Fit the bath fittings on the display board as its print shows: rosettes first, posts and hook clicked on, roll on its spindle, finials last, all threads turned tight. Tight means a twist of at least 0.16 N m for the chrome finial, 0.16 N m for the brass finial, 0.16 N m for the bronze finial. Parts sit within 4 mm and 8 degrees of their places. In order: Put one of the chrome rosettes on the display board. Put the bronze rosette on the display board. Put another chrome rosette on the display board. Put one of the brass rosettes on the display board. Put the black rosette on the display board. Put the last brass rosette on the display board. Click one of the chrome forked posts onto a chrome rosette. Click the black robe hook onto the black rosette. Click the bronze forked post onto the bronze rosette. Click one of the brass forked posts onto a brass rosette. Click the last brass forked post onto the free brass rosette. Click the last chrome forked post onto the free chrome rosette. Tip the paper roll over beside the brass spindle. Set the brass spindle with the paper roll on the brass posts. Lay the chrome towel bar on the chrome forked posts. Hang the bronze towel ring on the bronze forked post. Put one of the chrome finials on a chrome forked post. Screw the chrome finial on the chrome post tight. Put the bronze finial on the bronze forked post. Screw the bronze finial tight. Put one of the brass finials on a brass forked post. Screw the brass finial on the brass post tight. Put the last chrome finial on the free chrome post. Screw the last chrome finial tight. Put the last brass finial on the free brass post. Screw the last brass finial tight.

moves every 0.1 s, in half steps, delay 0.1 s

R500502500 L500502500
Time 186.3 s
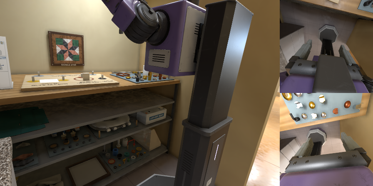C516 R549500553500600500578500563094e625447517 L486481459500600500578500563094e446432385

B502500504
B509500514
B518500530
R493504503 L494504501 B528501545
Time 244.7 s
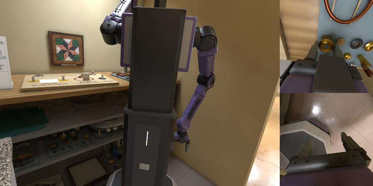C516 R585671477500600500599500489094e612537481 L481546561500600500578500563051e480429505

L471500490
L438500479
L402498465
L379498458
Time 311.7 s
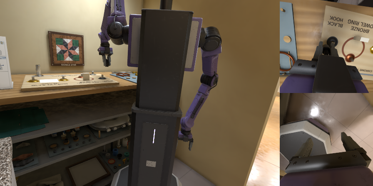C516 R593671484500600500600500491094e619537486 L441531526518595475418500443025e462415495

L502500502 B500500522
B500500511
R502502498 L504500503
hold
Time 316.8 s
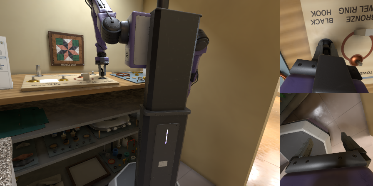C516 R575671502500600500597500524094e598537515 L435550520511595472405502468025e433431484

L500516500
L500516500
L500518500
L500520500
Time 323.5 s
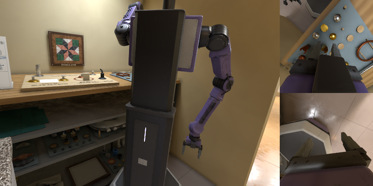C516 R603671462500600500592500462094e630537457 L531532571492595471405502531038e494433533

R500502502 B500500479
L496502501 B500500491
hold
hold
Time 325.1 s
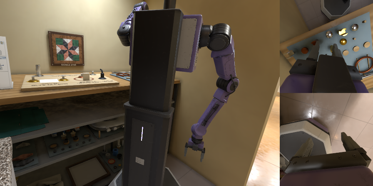C516 R605671458500600500590500457094e630537453 L542533572504596472402498479044e500431532

L517502507504424503500
L517504507504424503500
L517504509503424505500
L517504509503426505500
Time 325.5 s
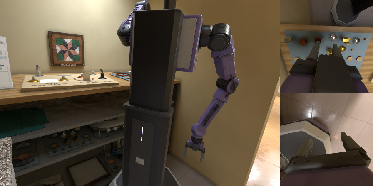C516 R605671458500600500590500457094e630537453 L545533573512597477417497445044e502430529

L517504509503426505500
L515506508503426505500
L515506508503426505500e533492468
L513504508503424505500e535492467
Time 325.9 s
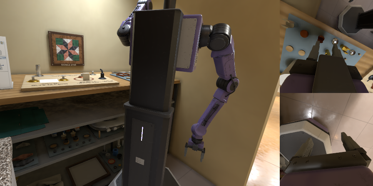C516 R605671458500600500590500457094e630537453 L548534575518597486450497413044e507428525

L513506508504424503500e539494465
L513506508504424503500
L511506508504426503500e533496470
L511506510503426505500e522498477
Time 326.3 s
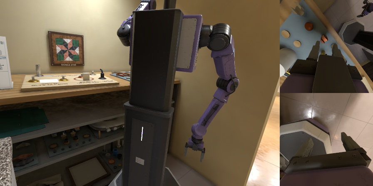C516 R605671458500600500590500457094e630537453 L550534576520598496490498401044e513427519

L511506510503428505500e515498482
L511508508501434504500e512500488
L513510506502442502500e513502492
L512518504502462502500e510506501
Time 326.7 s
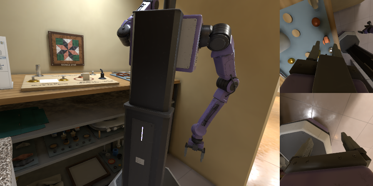C516 R605671458500600500590500457094e630537453 L551535577518598504524499403044e514427517

L510524503e504510511
L506524503500492500500e498510516
L504520503e494506515
Le493502509
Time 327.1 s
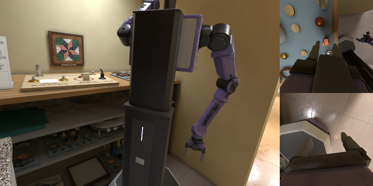C516 R605671458500600500590500457094e630537453 L553538578516599507541500409044e515428519

hold
hold
hold
hold
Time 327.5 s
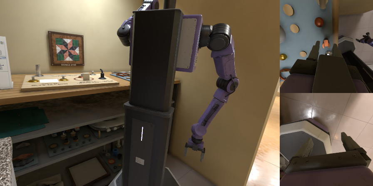C516 R605671458500600500590500457094e630537453 L553539578516598507541500409044e515428520

L500520498
L501540496500502500500
L501560496
L502566498
L500566500
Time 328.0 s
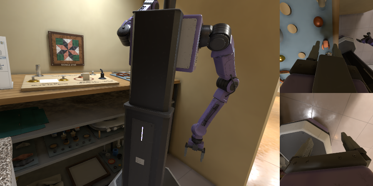C516 R605671458500600500590500457094e630537453 L553545577516598507540500408044e516432523

L500558500
L500540500502500500500
hold
hold
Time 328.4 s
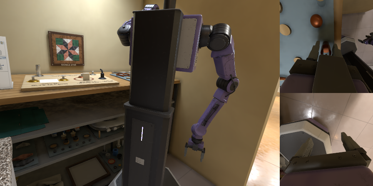C516 R605671458500600500590500457094e630537453 L554553577516598507540500408044e517436526

L500502500500500500460
L500502500500500500460
L500502500500500500460
L500502500500500500490
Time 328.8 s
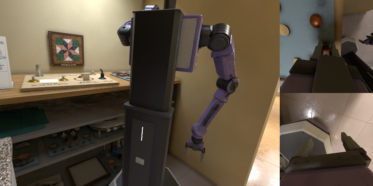C516 R605671458500600500590500457094e630537453 L554553577516598507540500408029e518436526

L500498500500500500490
L500478500500500500490
L500454500
L500438500
L498438498
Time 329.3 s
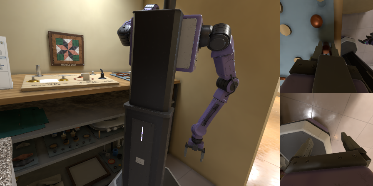C516 R605671458500600500590500457094e630537453 L554551578516598507540500408029e517434525

L498456498
L500476500
hold
hold
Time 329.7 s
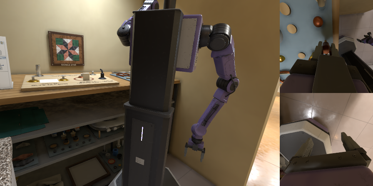C516 R605671458500600500590500457094e630537453 L553542577516598507540500408029e515430521

hold
hold
L492478499500486500500
L478454499500468500500
L445440500500448500500e480456455
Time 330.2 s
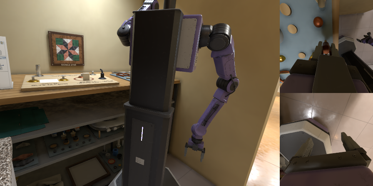C516 R605671458500600500590500457094e630537453 L553541578516598508543500410029e515428519

L413444499500436500500e473452452
L381460497500428500500e466456455
L361474498500426500500
L351488496500426500500
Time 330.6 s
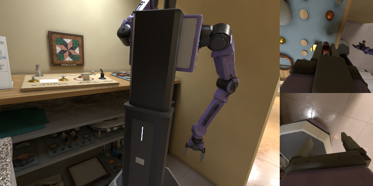C516 R605671458500600500590500457094e630537453 L540532577512598513571500429029e510421512

L347494496500426502500
L347500494500428502500
L345500494500428502500
L345502494500430500500
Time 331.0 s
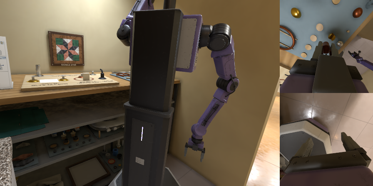C516 R605671458500600500590500457094e630537453 L516531577506598516593500463029e505417509

L343502493500430500500e480492501
L344502491500430500500e485498506
L344502487500428502500e495502509
L345502481500428502500e492504515
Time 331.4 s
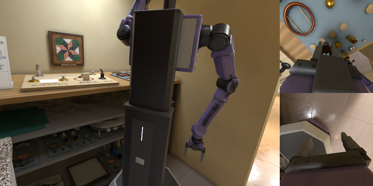C516 R605671458500600500590500457094e630537453 L494531576501598518600499495029e502416509

L346502477500426502500
L346502472500426502500
L347502466500426502500
L349502458500426502500
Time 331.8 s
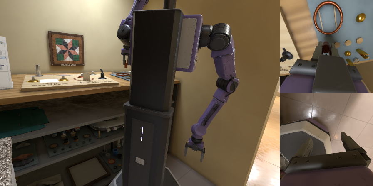C516 R605671458500600500590500457094e630537453 L470531573494598516594500535029e499416512

L352502450500424502500
L355502440500424502500
L358502433500424502500
L364502422500424502500
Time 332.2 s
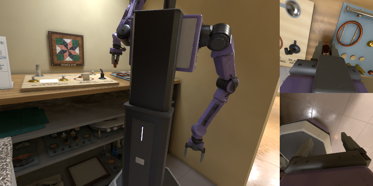C516 R605671458500600500590500457094e630537453 L447531566488598513572499570029e494417516

L369502412500426502500e468514528
L377502403500426502500e466512525
L384502396498428502500
L389502391498428502500
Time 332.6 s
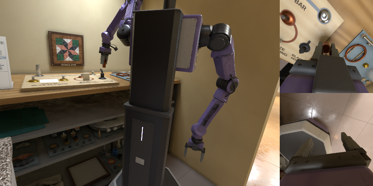C516 R604671458500600500590500457094e630537453 L424531551484599506533499594029e486419521

L393502387498428502500
L393506385500426502500
L397514388500428502500
L408526398498438502500
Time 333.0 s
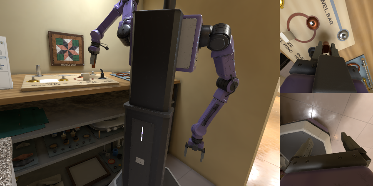C516 R605671458500600500590500457094e630537453 L407532533483599499494499600029e475421524

L423538416498452502500
L450542444498470502500
L472540470
L490530488
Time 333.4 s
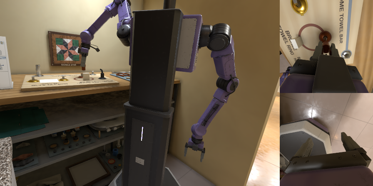C516 R604671458500600500590500457094e630537453 L396536521484599495469500595029e466424526

L496520497
L498512500
hold
hold
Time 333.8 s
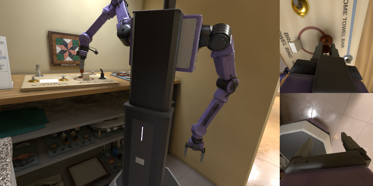C516 R605671458500600500590500457094e630537453 L395540520483598494467500594029e462426526

hold
hold
L500502500500496500500
L498502502500488500500
L496506501500486500500
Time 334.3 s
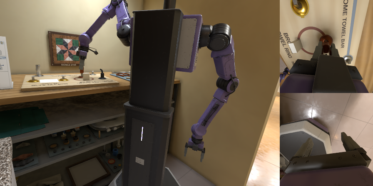C516 R605671458500600500590500457094e630537453 L395540520483598494467500594029e462426526

L498510502
L498514500
L500516498
L500516498
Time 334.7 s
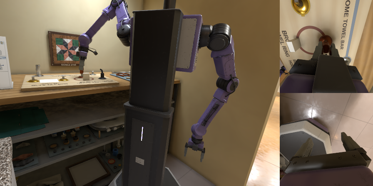C516 R605671458500600500590500457094e630537453 L394542520484598493461500592029e461428528

L500516500e495508507
L500516500
L500516500
L500516500
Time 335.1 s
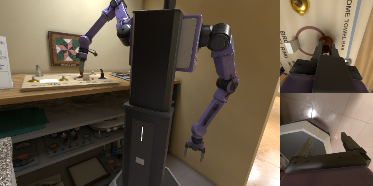C516 R605671458500600500590500457094e630537453 L394544520484598493461500592029e460429529

L500516500
L500516500
L502518500
L502518500
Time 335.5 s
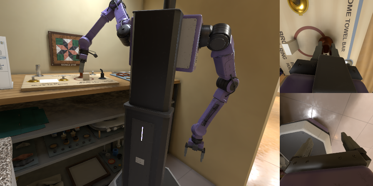C516 R605671458500600500590500457094e630537453 L394546520484598493461500592029e458430529

L500524500
L500528500
L500534500
L500538500
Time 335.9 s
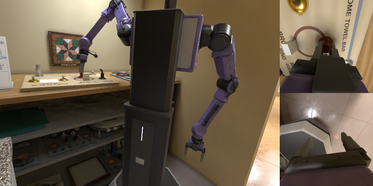C516 R605672458500600500590500457094e630537453 L394546520483598493461499592029e458430529

L500542500
L498506502
L498502502500500498500
hold
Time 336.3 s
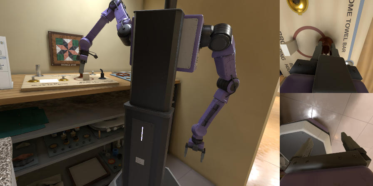C516 R605672458500600500590500457094e630537453 L394548520483598493461500592030e457431530

hold
hold
hold
L500494500
L502492500
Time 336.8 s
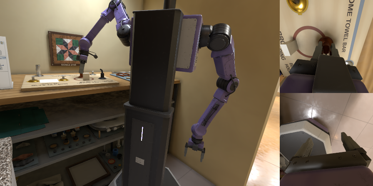C516 R605671458500600500590500457094e630537453 L394548520483598493461500592029e458430529

hold
hold
hold
L502500498500500500500
hold
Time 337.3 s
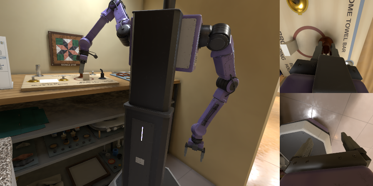C516 R604671458500600500590500457094e630537453 L394548520483598493461500592029e458430529

hold
hold
L500500500
hold
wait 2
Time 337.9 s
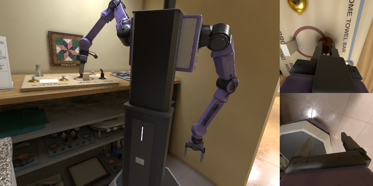C516 R605671458500600500590500457094e630537453 L394548520483598493461500592029e458430529

L500500500500500500513
L500502500
hold
hold
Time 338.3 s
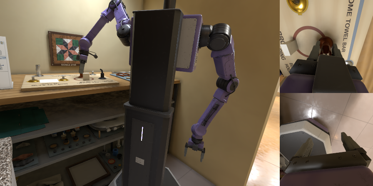C516 R605671458500600500590500457094e630537453 L394547520483598493461500592042e458430529

hold
L502480498
L502444498
L509412505
L518392517502502498500
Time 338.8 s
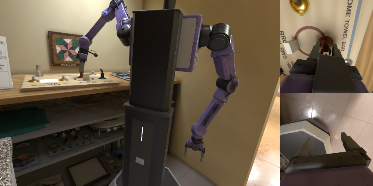C516 R604671458500600500590500457094e630537453 L394541520483598493461500592042e463427528

L541406538501504496500
L565434564501508496500
L587466585501512496500
L601486598501514494500
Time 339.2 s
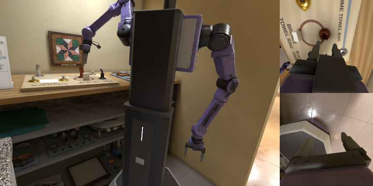C516 R605671458500600500590500457094e630537453 L403528528484599494464500593042e478423527

L606496602501514494500e593506501
L608500605501514494500
L610502603501514494500
L612504603501516494500
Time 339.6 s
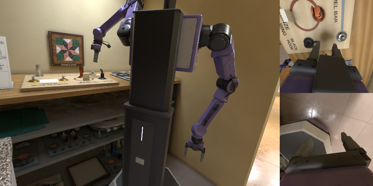C516 R605671458500600500590500457094e630537453 L419527545486599495471500596042e492425527

L617504598501516492500
L622502591501516492500
L630502580501516492500e570510476
L635502570501516494500
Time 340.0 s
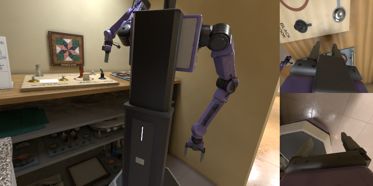C516 R604671458500600500590500457094e630537453 L438527559489599496480501598042e503426524

L641502557503516494500e559498458
L645502543503516492500e534480446
L648502528503516492500e511464437
L650502514501516492500e498458433
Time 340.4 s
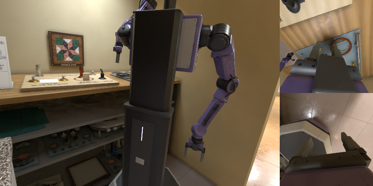C516 R605671458500600500590500457094e630537453 L458527567491600498488501599042e511426520

L650500500501516492500e488458432
L651500490501516492500e481460435
L651500480501514492500e477462438
L650500471501514492500e474466444
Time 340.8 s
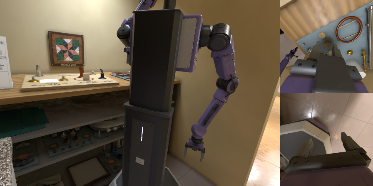C516 R605671458500600500590500457094e630537453 L481527567494600499496501600042e511420509

L648500467503514494500e479472450
L649500465503514492500e478478458
L649504463501514492500e477482474
L649508463501516492500e477488489
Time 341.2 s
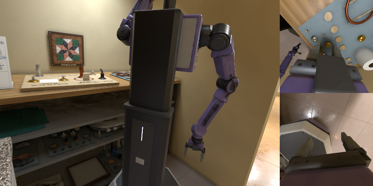C516 R605671458500600500590500457094e630537453 L504527562496600500504500600042e508416501

L630522468501514494500e484496510
L602542477501510494500e494508529
L567554485e502514539
L536554491
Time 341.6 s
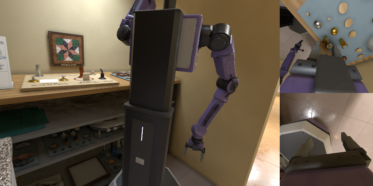C516 R605671458500600500590500457094e630537453 L525532556499600500511500599042e507416503

L516540498
L506526499
L502516500
hold
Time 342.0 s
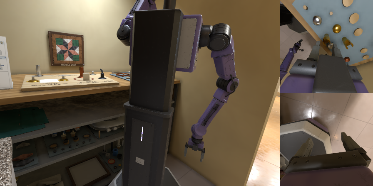C516 R605671458500600500590500457094e630537453 L526537556500600500511500599042e508417506

hold
hold
L500506500
L500522500
L498542500
